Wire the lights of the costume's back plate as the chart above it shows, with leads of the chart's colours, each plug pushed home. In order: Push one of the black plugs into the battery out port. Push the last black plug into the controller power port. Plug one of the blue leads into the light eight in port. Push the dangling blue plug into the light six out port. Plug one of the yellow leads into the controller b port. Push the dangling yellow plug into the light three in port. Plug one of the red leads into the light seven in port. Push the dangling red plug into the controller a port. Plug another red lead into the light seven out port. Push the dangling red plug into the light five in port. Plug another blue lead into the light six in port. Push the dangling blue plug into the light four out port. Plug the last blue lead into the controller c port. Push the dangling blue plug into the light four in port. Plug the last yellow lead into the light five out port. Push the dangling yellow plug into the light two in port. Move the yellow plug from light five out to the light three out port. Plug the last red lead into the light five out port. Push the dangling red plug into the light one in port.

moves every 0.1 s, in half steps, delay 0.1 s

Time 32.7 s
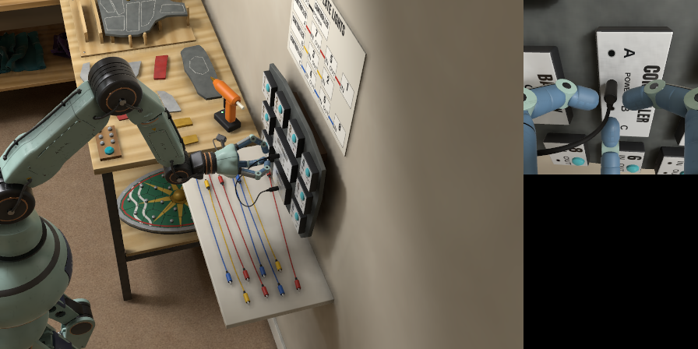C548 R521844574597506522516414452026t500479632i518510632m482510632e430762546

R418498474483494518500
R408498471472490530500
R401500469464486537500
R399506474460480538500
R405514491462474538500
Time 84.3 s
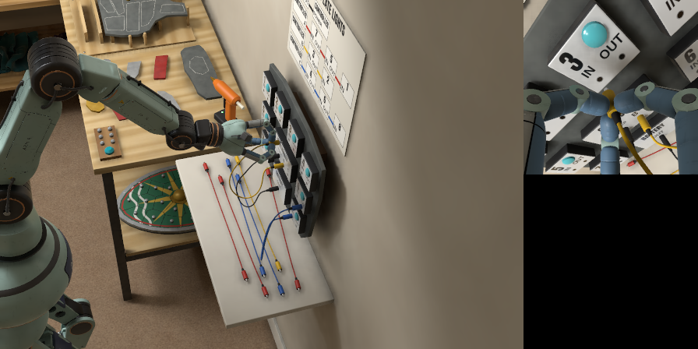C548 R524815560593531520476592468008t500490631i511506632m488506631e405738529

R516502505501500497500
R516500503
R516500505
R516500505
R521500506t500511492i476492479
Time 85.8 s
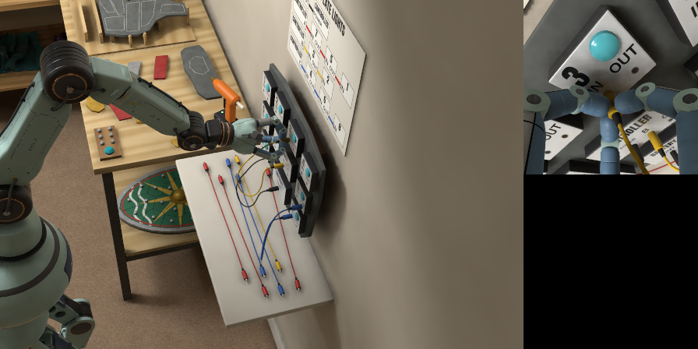C548 R530815563594528520479593468008t500490630i512506632m488506632e410741531

R493502498t500491501i505504500m495504500
R486500496t500492502i506504501m494504501
R477500493t500494502i504502501m497502501
R465500490t500495502i504502501m497502501
R446500484497500503500
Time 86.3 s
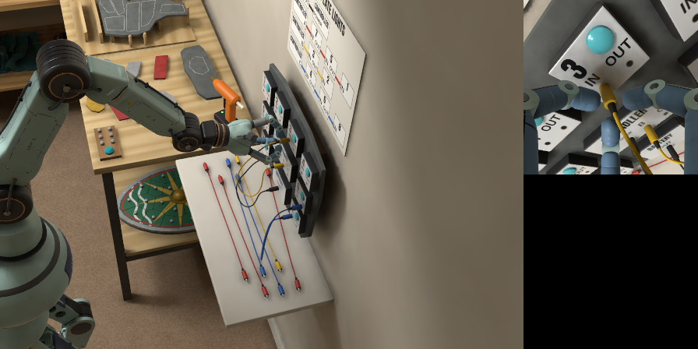C548 R526816561594528520479593468024t500481632i518511632m482510632e408740530

R430500479491498505500
R412500474475490506500t500499500
R405502472456482508500
R406504472442476509500
R414506476435470509500
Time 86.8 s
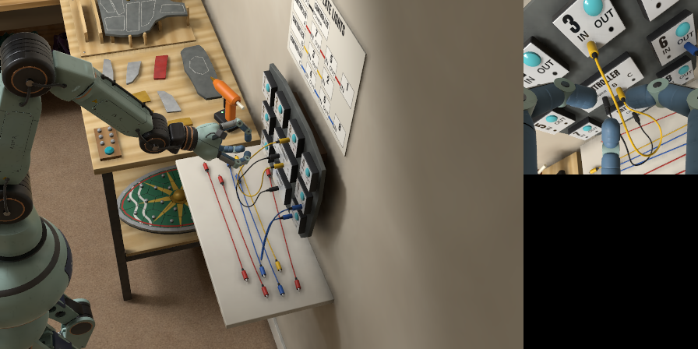C548 R505816555590537521479581445029t500478633i520512633m481511633e392732525

R420516488436464511500
R425526502438460510500
R439534520442458511500
R451542535445454512500
R462546544447450511500
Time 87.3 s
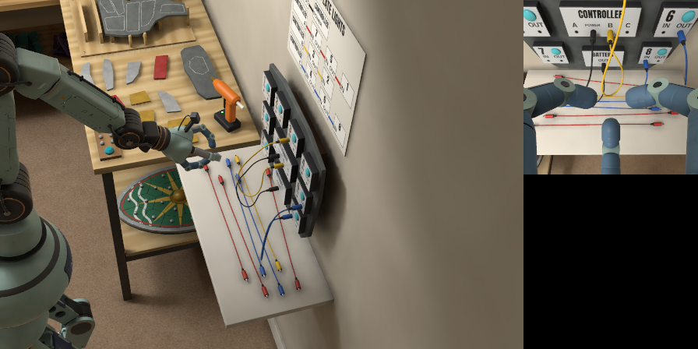C548 R484823555579556524503536407029t500478633i520512633m481511633e376728521

R468546549449448511500
R473544551451446510500
R476546554454444509500
R478546556456442508500
R479546557456440508500
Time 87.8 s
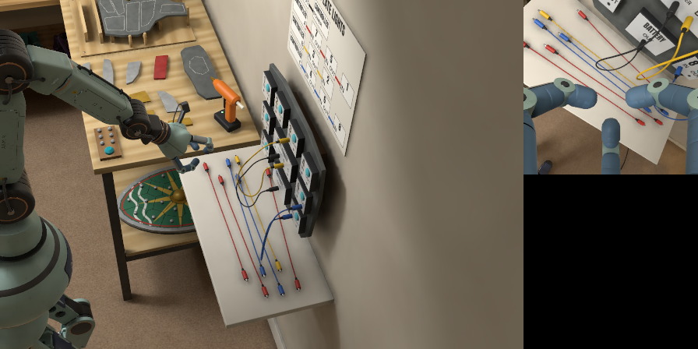C548 R476837568560575528549494413029t500478633i520512633m481511633e381729523

R479544557460438507500
R479544557464438506500
R477546558465436507500
R478546556466436507500
R480546555470436506500
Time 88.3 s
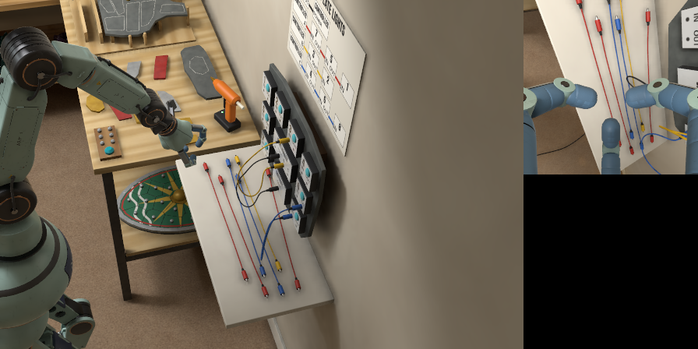C548 R470850583539588527588473462029t500478633i520512633m481511633e393733532

R480546555470434506500
R482544554472432505500
R482546554475432506500
R483548552477434508500
R485548551477432508500
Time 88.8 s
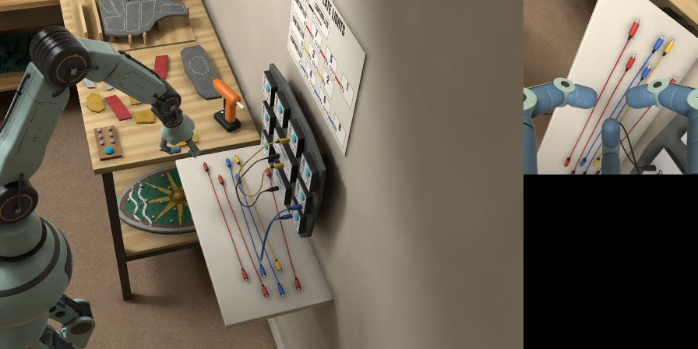C548 R464862598519596520593476528029t500478633i520512633m481511633e404741544

R488550554478430505500
R494552552481432506500
R500556552481430506500
R512560551483430506500
R533564544485436507500
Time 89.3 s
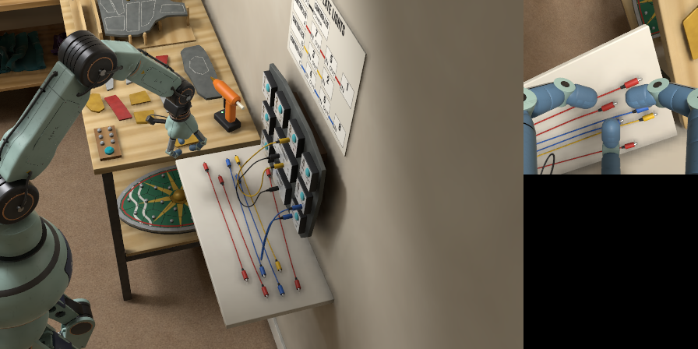C548 R462877612504600507555492583029t500478633i520512633m481511633e414755560

R550568536487444506500
R557564526494462502500
R554554516499480498500
R539542508
R523534505
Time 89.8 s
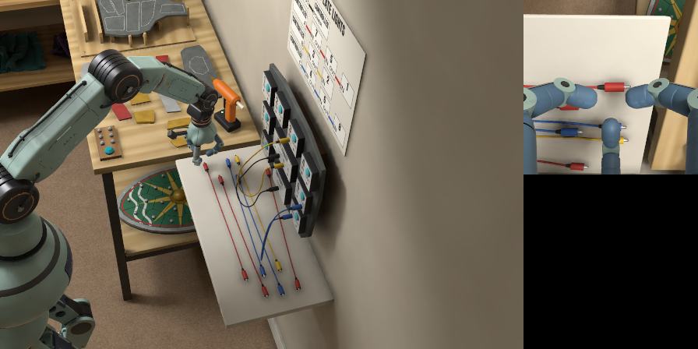C548 R475893619500600500521500598029t500478633i520512633m481511633e426776571

R511520503
hold
R500500500
hold
R498502501
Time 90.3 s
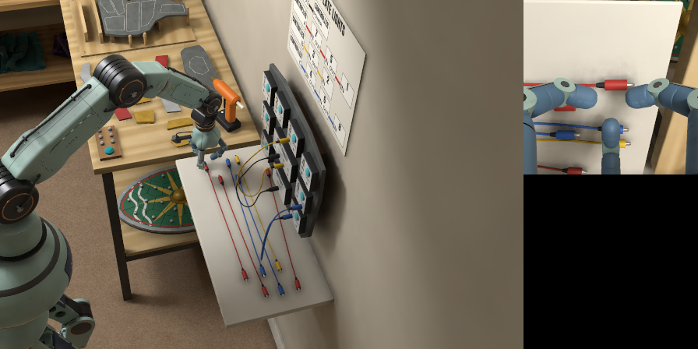C548 R477897620500600500521500598029t500478633i520512633m481511633e428781572

R499516503
R497532503
R497542503
R497542503
R498536501
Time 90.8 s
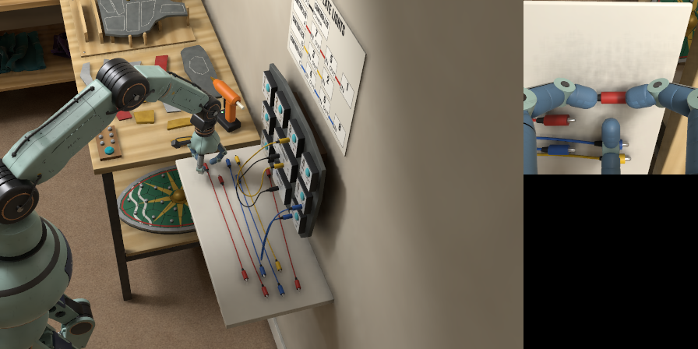C548 R476904620500600500521500598029t500478633i520512633m481511633e429785574

R497526499
R500512500
hold
Rt500505500i496497500m504497500
hold
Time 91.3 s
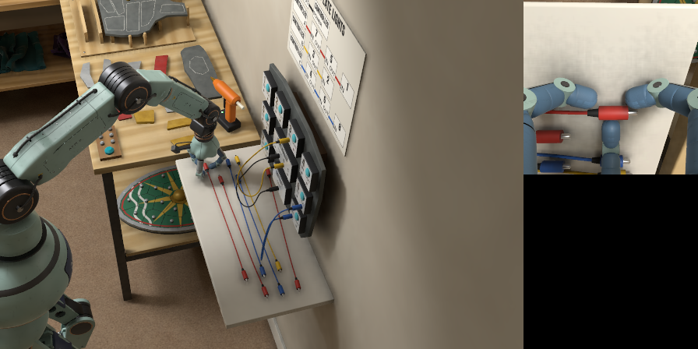C548 R476908620500600500521500598029t500478633i520512632m481511632e430788575

hold
R500502500t500503500i496498500m504498500
Rt500503500i496498500m504498500
Rt500503500i496498500m502499500
Rt500499499i499500499m502499499
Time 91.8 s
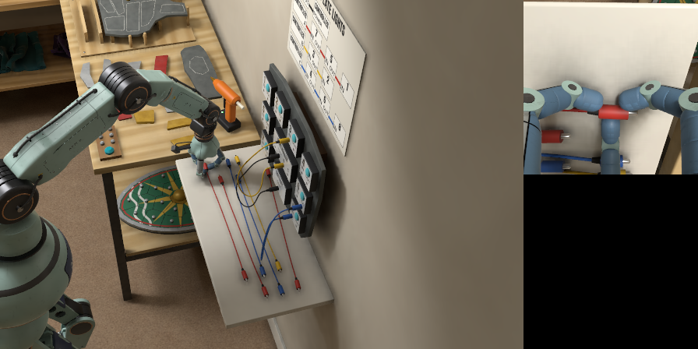C548 R476908621501600500521499598017t500484633i514508633m485508633e430788575

Rt500501498i497499497m504498497
Rm505497497
Rt500503499i496498498
hold
Ri497499499
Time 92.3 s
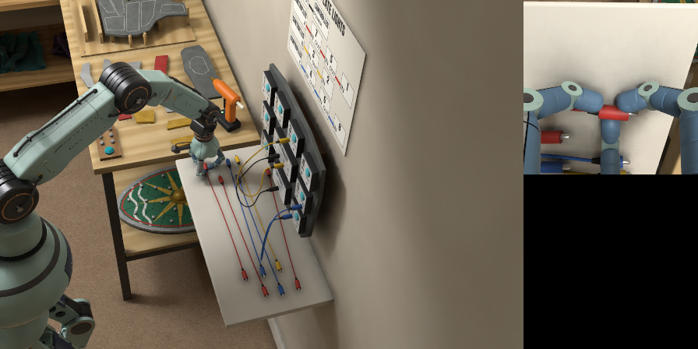C548 R476909621501600500521500598015t500484632i513507631m486508632e430788575

Rt500501500i499501500m503498499
R497500499
R482498496
R463494491t500501499
R449492487499502498500
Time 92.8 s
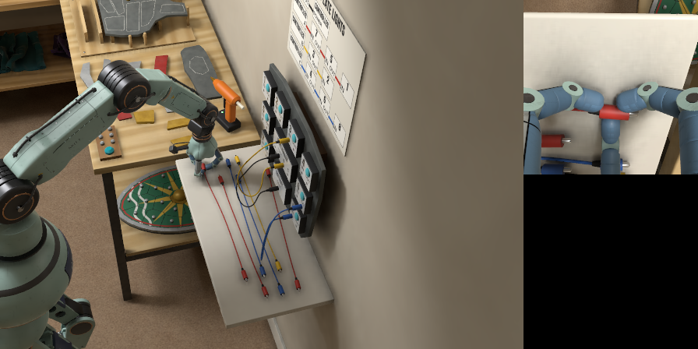C548 R473908620500600500521500598015t500484632i513507631m486508632e429787575

R440496484
R442500483498502501500
R451500487
R463504491
R475504495503500501500m503498498
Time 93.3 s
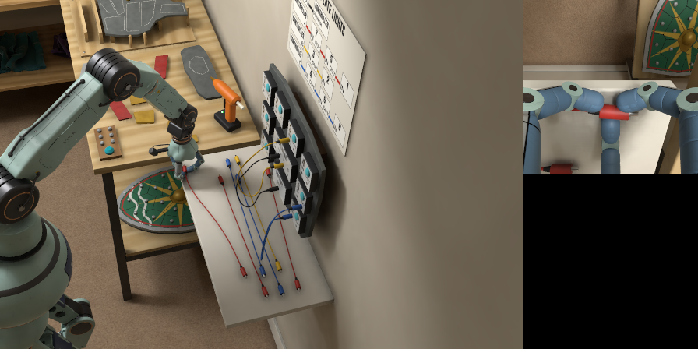C548 R459908616501600500523500597015t500484632i513507631m486508633e424778575

R486504496508500504500t500501500i499500500m501499499
R497502499516500505500t500499500i501501500m499501500
R500500500528500508500t500497500i502501500m498501500
R499500498537500511500
R501502497542500512500i502501500
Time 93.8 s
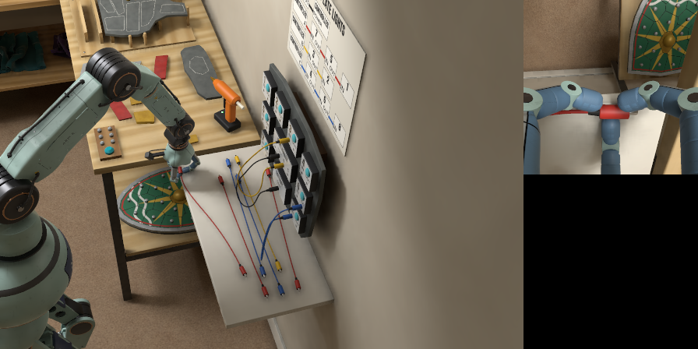C548 R456908616496599515523486596018t500483632i514508632m484509633e424775572

R503502497542500512500
R501502497544498511500m498501501
R502502499544498511500
R501502502551500515500
R501502502564498517500
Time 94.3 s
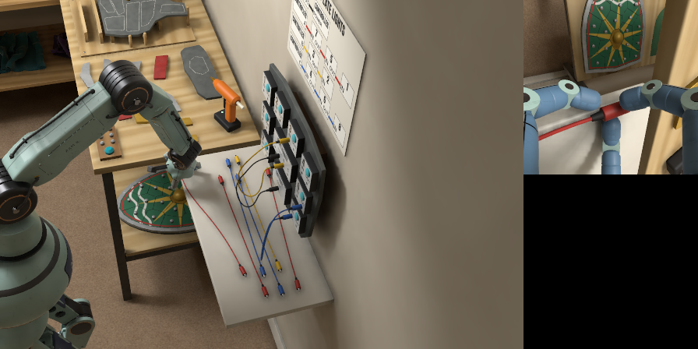C548 R456908616486584552526453584021t500481632i516508632m484510632e433777562

R503504501566498516500m498500501
R504502501557500513500t500501501i500501501m499499501
R502500499539500508500t500505501i496499501m503497501
hold
Rt500505500i496498500m504497500
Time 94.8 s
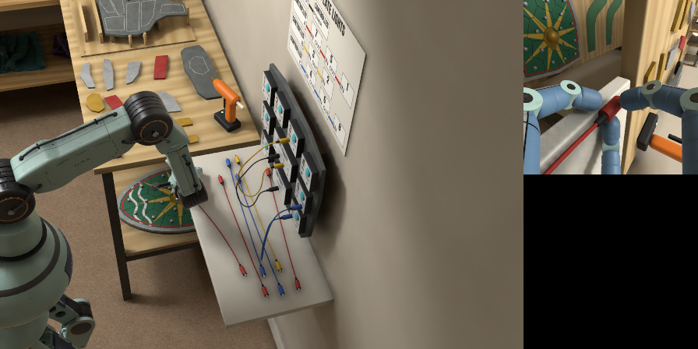C548 R457907617478551583532423556018t500484633i515508633m485509633e446793554

R501500502503500501500t500505500i496497500m505497500
Ri496497500m505497500
Rt500501498i498498498m502498498
Rt500503496i495497495m504497495
R501502502
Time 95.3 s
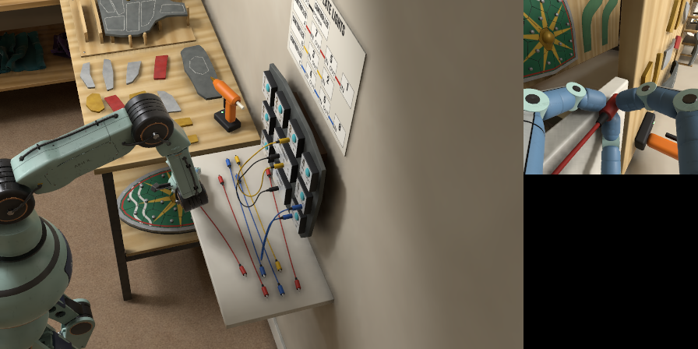C548 R456907617477550584532423555012t500486634i512507633m488507634e446794553

Ri495498497m504498497
Rt500503498
hold
hold
R503476497t500504498i494496496m506497497
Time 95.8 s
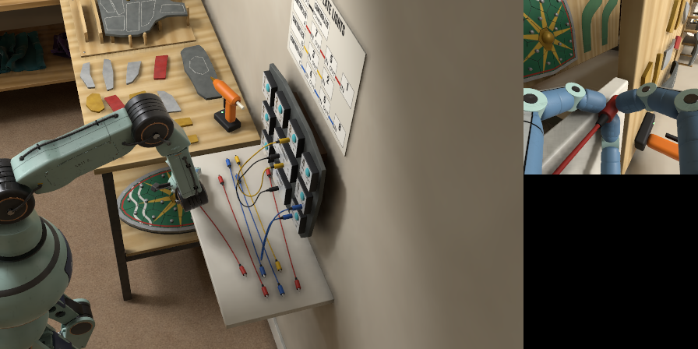C548 R456907618477550584532423555011t500486632i512507632m488507632e446794553

R504448494498498501500t500510494i487492490m513493491
R499420490496496501500t500515489i483489484m519489484
R492406482495494504500t500512492i486491488m515491488
R488396477487488506500
R487394473480482509500t500512491i484490486m517490485
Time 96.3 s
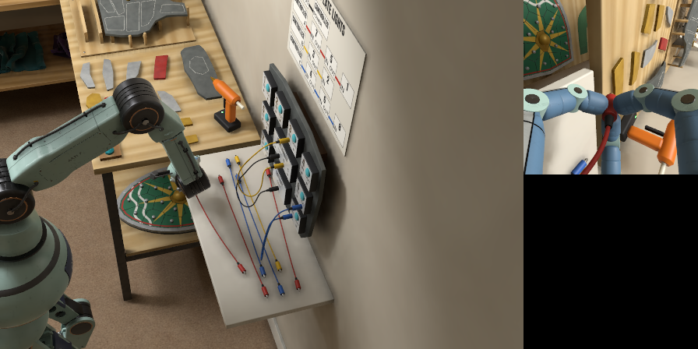C548 R456889614474552581532425558007t500488631i510506631m489506632e441780550

R485392473470478506500t500514490i482489484m519489483
R485392473462478500500t500514489i481489482m520488481
R485392473458482493500
R485392473455486485500
R483392474453490480500
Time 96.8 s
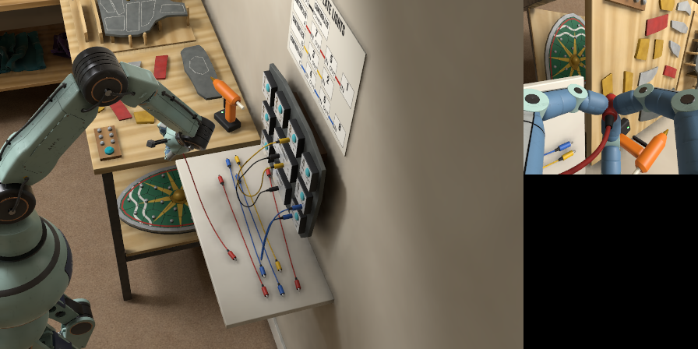C548 R451861606464575555520448583007t500488631i510506631m489507632e423754544

R481396475455496473500
R480396473459502465500
R480392471462508460500
R480394471469512456500
R480396471476514453500
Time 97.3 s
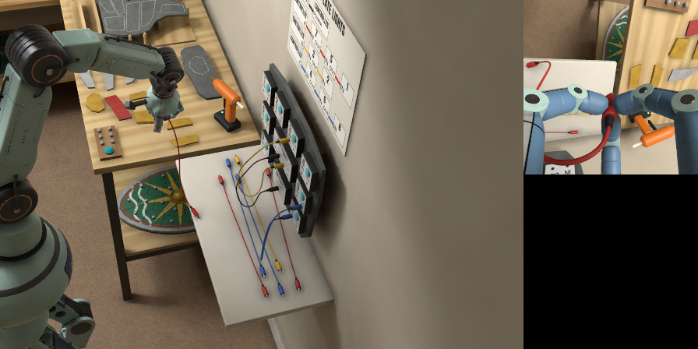C548 R447833597492597523511478597007t500488631i510506631m489507632e395735536

R480396471488518449500
R481402466493520447500
R481436462496520451500
R486484465498520456500t500516489i480488482m521488481
R499538479501516464500
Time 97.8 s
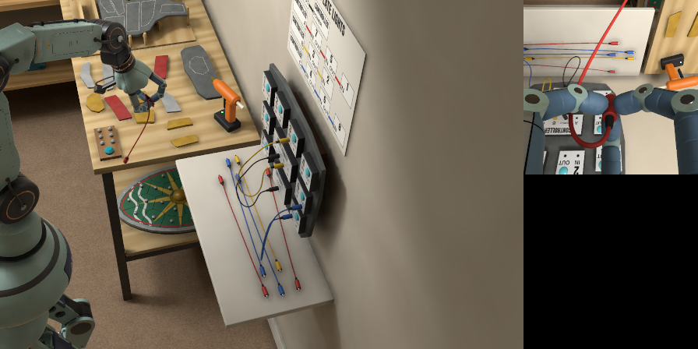C548 R443811587540591512519479596007t500489631i510506631m489507632e370728516

R509580497503510472500t500513491i483490486m518490485
R519598506514510485500t500513491m518489485
R528600508527516498500t500514490i481489483m520488483
R538600506536524513500t500516488i479488480m522487480
R547596510543530528500
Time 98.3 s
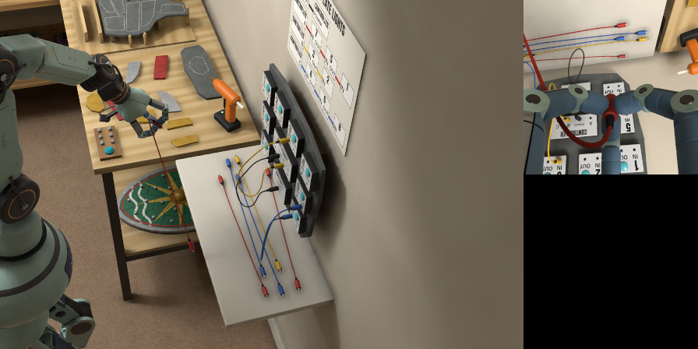C548 R448833587555582517529463588007t500489631i509506632m489507632e373728520

R557590513550532532500
R566584514554534529500
R570580515559534527500
R570570515561532524500
R572562514563534517500
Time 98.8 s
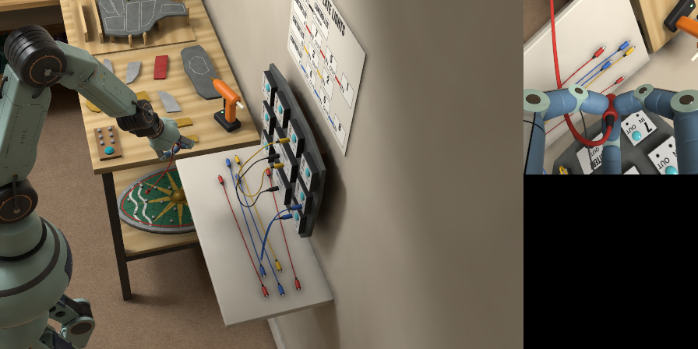C548 R463856593540581543564441550007t500489631i509506632m489507632e394734535

R575556515561536505500
R575548517554540491500
R575540517545546477500
R573528516533550466500
R571520517523552461500
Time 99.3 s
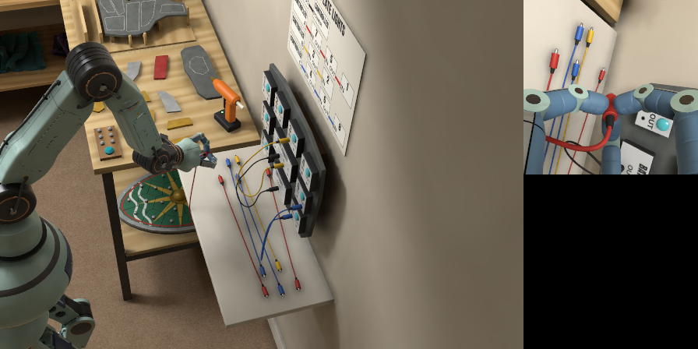C548 R482868599561552560568427494007t500489631i509506632m489507632e420752545

R578512519517554456500
R581508522515552457500
R578508521513542464500
R571506519510530473500
R561504514507518483500
